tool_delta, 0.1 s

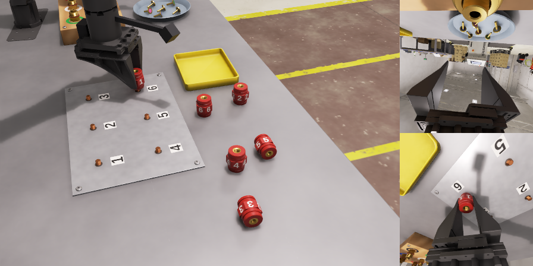R -132 407 675, 2 100 3, -27 3 -96, 27. L -162 328 1043, 89 46 4, -1 -7 100, 75. Camera 435, -1 63 78, 100 2 0

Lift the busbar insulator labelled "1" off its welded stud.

R500502500499500500497
